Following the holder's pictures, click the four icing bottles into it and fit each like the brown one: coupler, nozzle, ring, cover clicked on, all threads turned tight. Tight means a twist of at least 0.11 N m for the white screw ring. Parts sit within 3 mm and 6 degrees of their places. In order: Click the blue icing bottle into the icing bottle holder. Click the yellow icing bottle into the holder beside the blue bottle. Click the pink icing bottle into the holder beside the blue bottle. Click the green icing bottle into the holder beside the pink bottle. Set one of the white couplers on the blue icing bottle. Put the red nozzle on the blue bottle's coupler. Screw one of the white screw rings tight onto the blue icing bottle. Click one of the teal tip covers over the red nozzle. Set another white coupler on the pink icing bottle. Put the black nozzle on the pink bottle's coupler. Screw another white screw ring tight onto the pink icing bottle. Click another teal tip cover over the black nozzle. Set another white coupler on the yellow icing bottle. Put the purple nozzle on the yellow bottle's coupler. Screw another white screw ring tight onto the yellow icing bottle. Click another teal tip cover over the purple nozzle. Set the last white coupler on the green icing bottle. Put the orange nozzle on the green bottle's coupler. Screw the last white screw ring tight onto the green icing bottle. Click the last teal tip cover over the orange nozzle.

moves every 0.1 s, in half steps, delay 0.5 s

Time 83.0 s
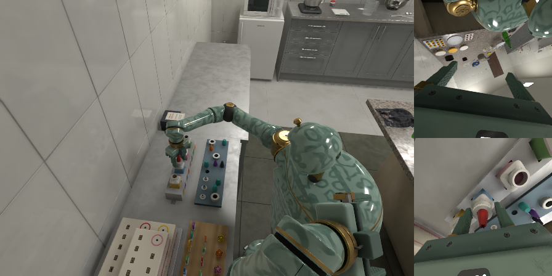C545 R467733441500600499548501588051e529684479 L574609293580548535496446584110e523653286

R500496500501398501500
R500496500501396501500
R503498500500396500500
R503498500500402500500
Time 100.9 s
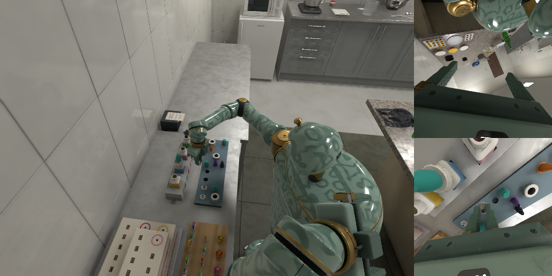C545 R490733444499600499555501583014e545686490 L574609293580548535496446584110e523653286

R466506537501480501500
R483512520501486501500
R493508507
R499502501
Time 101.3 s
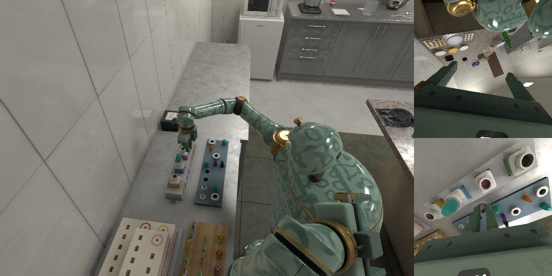C545 R476723458500600498537502593014e540681488 L574609293580548535496446584110e523653286

hold
hold
R503506500
R503512500
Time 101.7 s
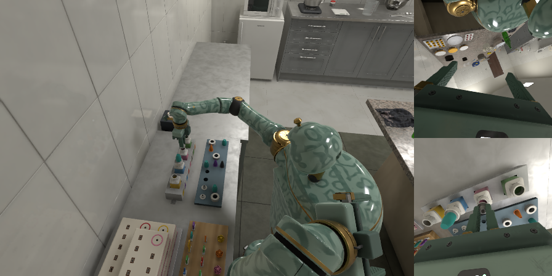C545 R470725463499600499528501596014e538681486 L574609293580548535496446584110e523653286

R500516500500498500500
R500518500
R501516499
R500510500
hold
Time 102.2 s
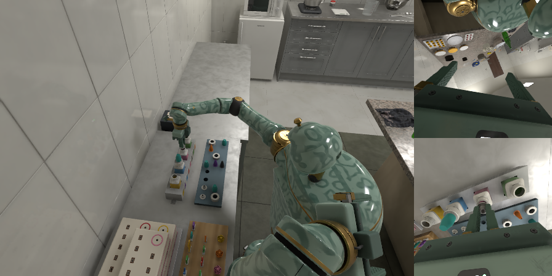C545 R471726463499600499528501596014e538682486 L574609293580548535496446584110e523653286

hold
hold
R500500500500500500512
hold
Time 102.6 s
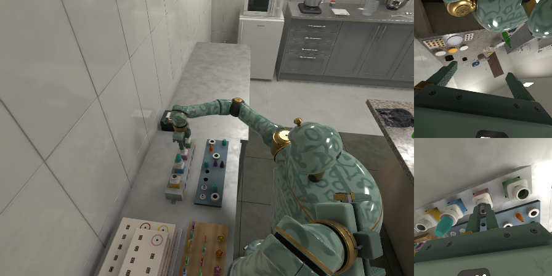C545 R470730463499600499527501596014e538683487 L574609293580548535496446584110e523653286

hold
R503498500
R503488500
R501470499
R521466496501496501515
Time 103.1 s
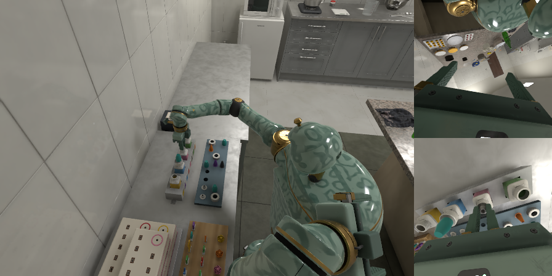C545 R470730463500600499527501596026e538683486 L574609293580548535496446584110e523653286

R558482491500486500500
R585502487500478500500
R595518485500474500500
R596528484499474499500
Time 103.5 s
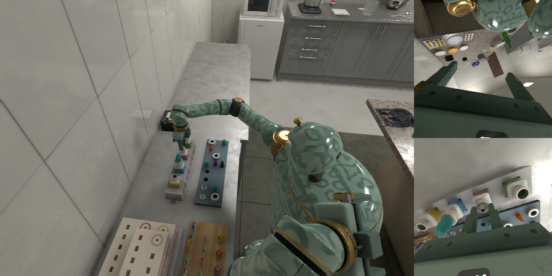C545 R470728464500600499527501596026e538683486 L574609293580548535496446584110e523653286

R596532484500476497500
R593536484500476497500
R593538484499476499500
R592542485499476499500
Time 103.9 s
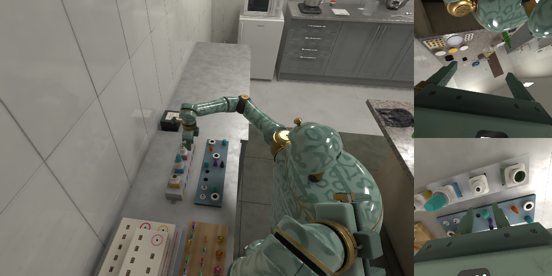C545 R486727461499600500513501599041e550682493 L574609293580548535496446584110e523653286

R588544484499476499500
R572540488500476500500e555500508
R551530492500480500500e537504503
R528518495499486499500
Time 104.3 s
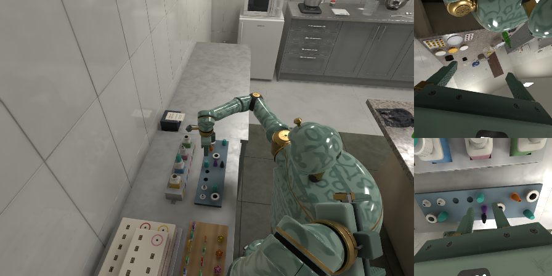C545 R506734457499600500495500600041e566682498 L574609293580548535496446584110e523653286

R511508497
hold
hold
hold
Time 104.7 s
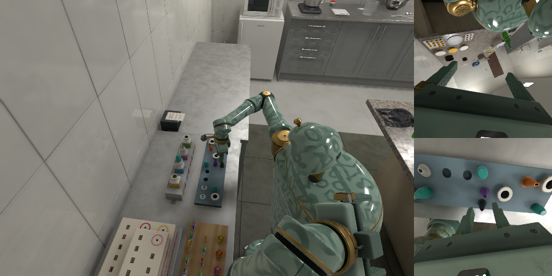C545 R521743455499600500478499598041e577682499 L574609293580548535496446584110e523653286

R500522500
R500546500
R500552500
R500544500
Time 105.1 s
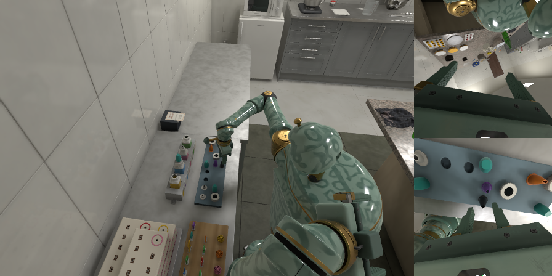C545 R522744454500600500476500597041e578682499 L574609293580548535496446584110e523653286

R501526501
R500512500
hold
hold
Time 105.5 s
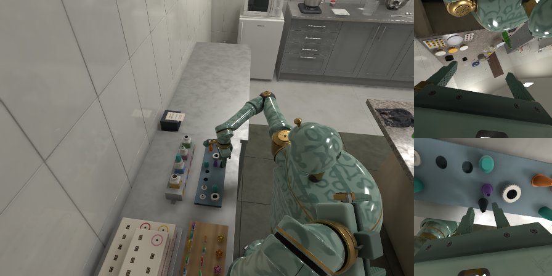C545 R522750454500600500476500597041e577682499 L574609293580548535496446584110e523653286

R503498500500500500476
hold
hold
R500500500
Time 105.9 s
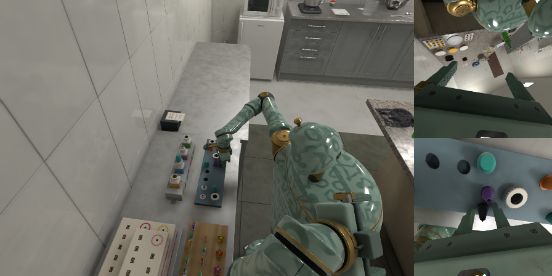C545 R522756454500600500476500597041e575683499 L574609293580548535496446584110e523653286

R500496500
R500480500
R500458500
R501430499
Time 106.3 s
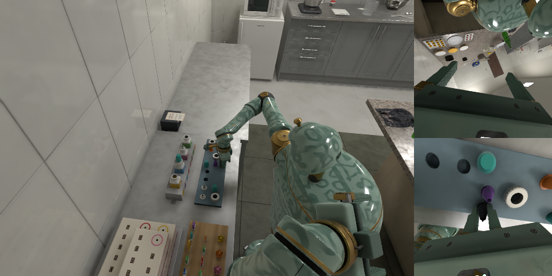C545 R522756455500600500476500597020e576682499 L574609293580548535496446584110e523653286

R497410500500498500500
R476410504500484500500
R448420509500470500500
R425438512500466500500
R412452513500464500500
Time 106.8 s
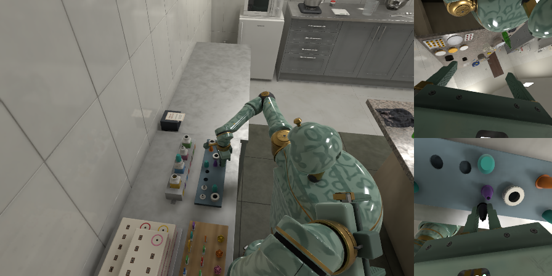C545 R522749454500600500476500597020e578681499 L574609293580548535496446584110e523653286

R407460516500462500500
R404466516501462501500
R402474518501464501500e422496475
R399482518501464501500e422490470
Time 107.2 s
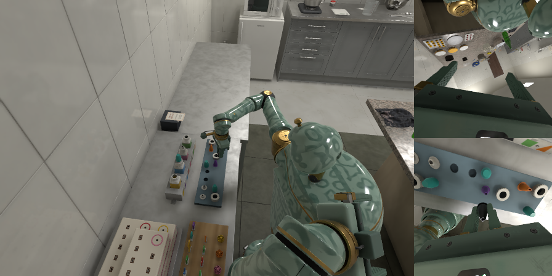C545 R517733456499600499465500594020e574681499 L575609293580548535496446584110e523653286

R401490516501464501500
R409500516503464503500
R432510514503468503500
R459516510501474501500
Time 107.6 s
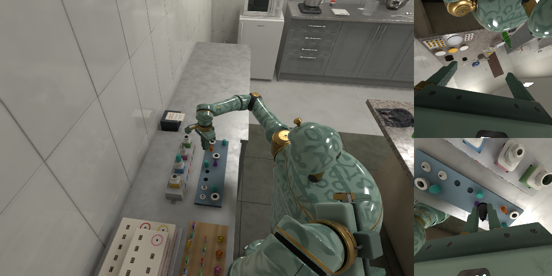C545 R497724459500600499441501581020e558682496 L574609293580548535496446584110e523653286

R480512506501484501500
hold
hold
hold
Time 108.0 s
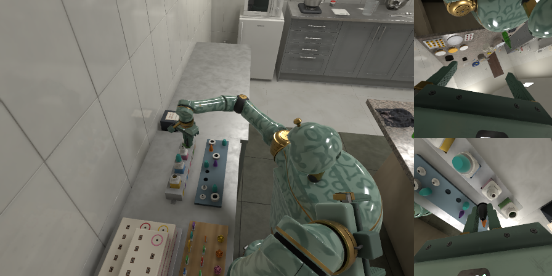C545 R474722463500600499420501559020e540680487 L574609293580548535496446584110e523653286

hold
R501506501
R501514501499500501500
R500520500
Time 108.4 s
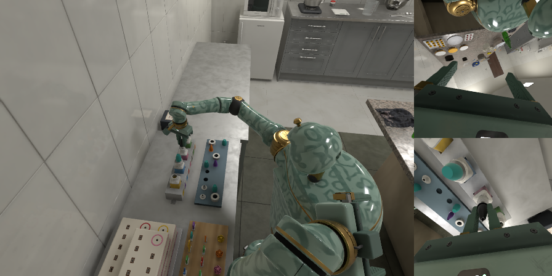C545 R470724463500600500414500551020e538680486 L574609293580548535496446584110e523653286

R500520500
R501516499
R501510499
hold
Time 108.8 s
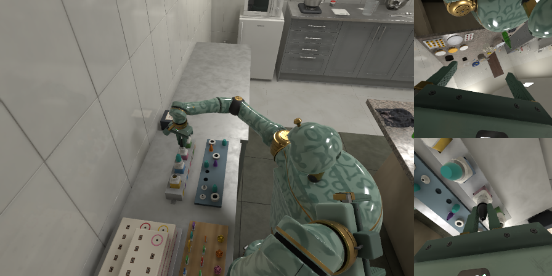C545 R471725464500600499414500551020e538681486 L574609293580548535496446584110e523653286

hold
hold
R501498501500500500516
hold
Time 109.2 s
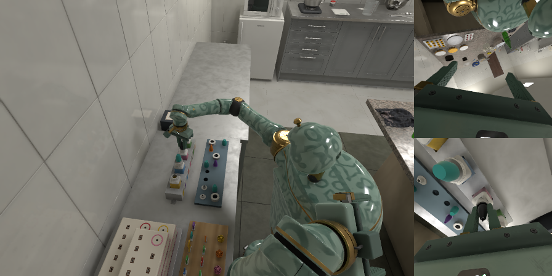C545 R470729464499600499414500551020e538682487 L574609293580548535496446584110e523653286

hold
R501500499
R501490499
R501470499
R500444500
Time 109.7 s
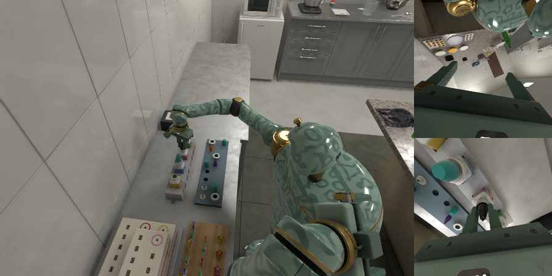C545 R470729464499600499414500551035e539683487 L574609293580548535496446584110e523653286

R501420499
R523430503500492500520
R562470509501480499500
R588508515501472499500
R595528516500470500500
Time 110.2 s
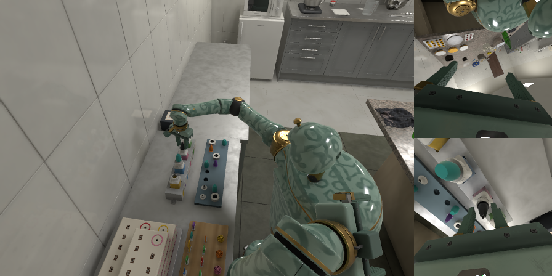C545 R471725464499600499414500551036e538680486 L574609293580548535496446584110e523653286

R592540513499470499500
R588548512499470499500
R585556512499468499500
R582560512500470500500
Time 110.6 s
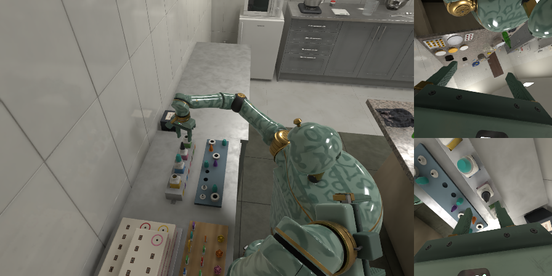C545 R479715465499600500410500543056e546678491 L574609293581548535496446584110e523653286

R573566512500470500500
R562570509500470497500
R547564505500472497500
R528550503500476500500
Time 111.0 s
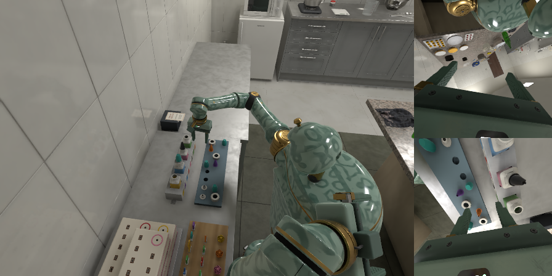C545 R495722467499600500403499524056e560681497 L574609293580548535496446584110e523653286

R514530503500482500500
hold
R501500499
hold
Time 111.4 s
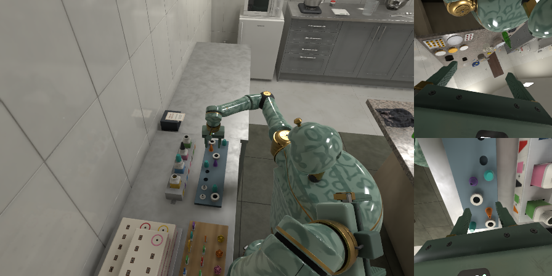C545 R512738470500600500400500499056e579682499 L574609293580548535496446584110e523653286

hold
R500524500
R500548500
R500552500
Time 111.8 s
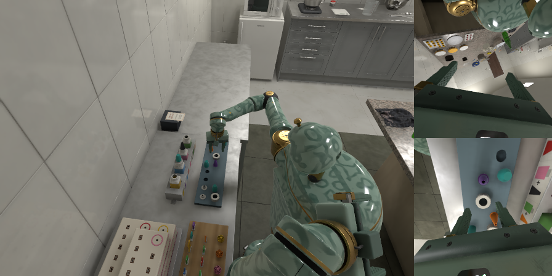C545 R515744470500600500401500488056e580682499 L574609293580548535496446584110e523653286

R500544500499500501500e496510501
R501528499
R501512499
hold
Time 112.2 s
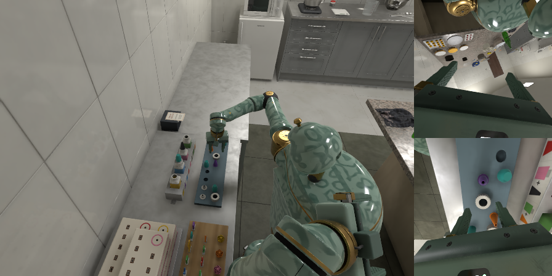C545 R515747470500600500401500489056e579682499 L574609293580548535496446584110e523653286

hold
R500500500500500500477
hold
hold
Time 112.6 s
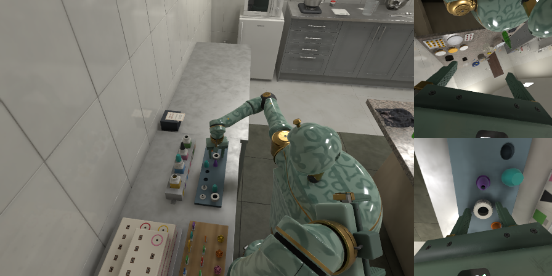C545 R515756470500600499401499489056e578683499 L574609293580548535496446584110e523653286

hold
R500496500
R500478500500496500500
R494456500500490500500
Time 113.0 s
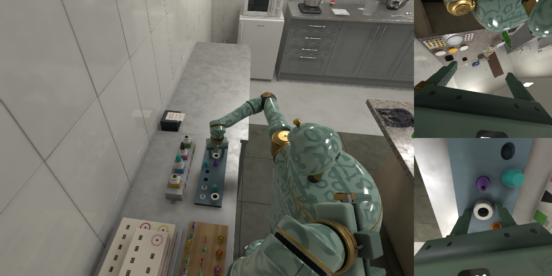C545 R515756470499600499401499489038e578683499 L574609293580548535496446584110e523653286

R477430497500482500500
R460412494500476500500
R445408490500472500500
R435412488501472499500
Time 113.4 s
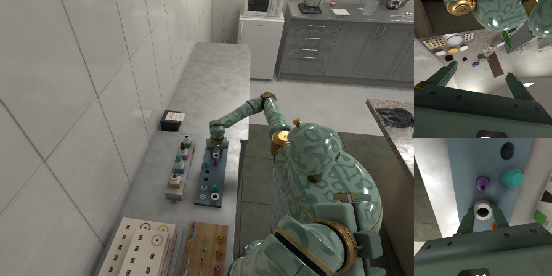C545 R514754470499600499401499487038e579683499 L574609293580548535496446584110e523653286

R428418490501472499500
R422424489500470500500e415486482
R417430487501470501500e417480475
R411436487501472501500e411474467
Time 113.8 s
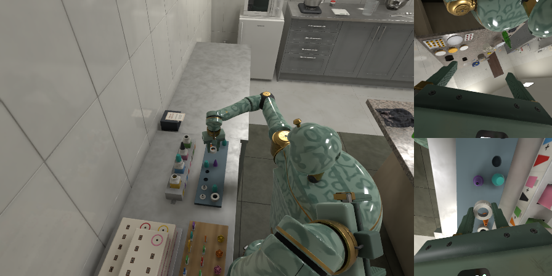C545 R509739469499600499403499474038e576683499 L574609293580548535496446584110e523653286

R408456487501472501500
R410474485501472501500
R434500490501474501500
R463518494501480501500
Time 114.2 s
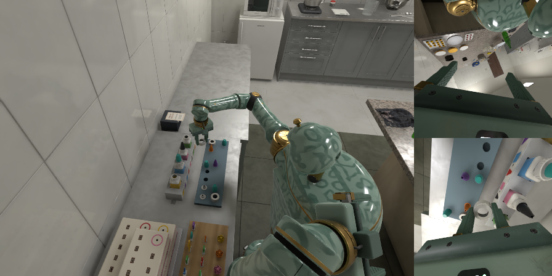C545 R493722467500600499412499453038e560681496 L574609293580548535496446584110e523653286

R484518498500488503500
hold
R501500501500500500500
hold
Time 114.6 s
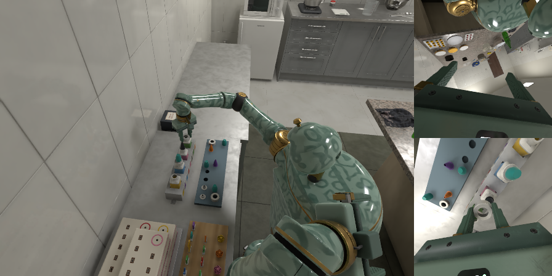C545 R474714464500600499423499436038e541676488 L574609293580548535496446584110e523653286

hold
R501514499
R503530497
R503542500
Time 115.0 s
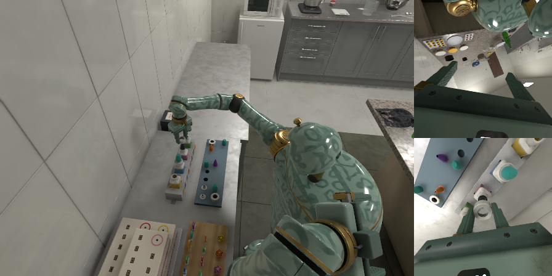C545 R470717463499600499428499430038e538677486 L574609293580548535496446584110e523653286

R503546500
R501544499
R501540499
R500528500
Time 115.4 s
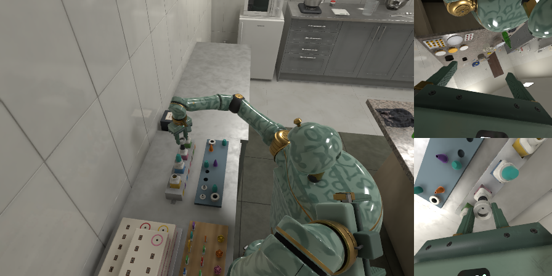C545 R471720463500600499428499431038e538678486 L574609293580548535496446584110e523653286

R500516500
hold
hold
hold
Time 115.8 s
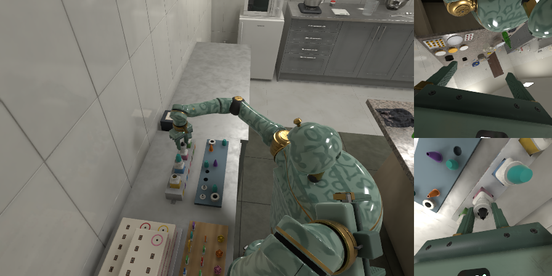C545 R471729463500600499428499431038e538681487 L574609293580548535496446584110e523653286

R500506500500532500500
R500506500500566500500
R501508499500588500500
R501508499500600500500
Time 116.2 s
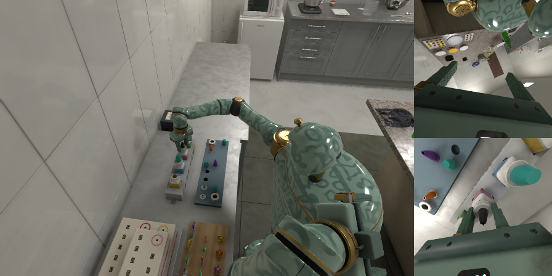C545 R471731463500600499428499431038e539682487 L575609293580548535496446584110e523653286

R501510501500606500500
R501510501499606499500
R503512500500608500500
R503512500500608500500
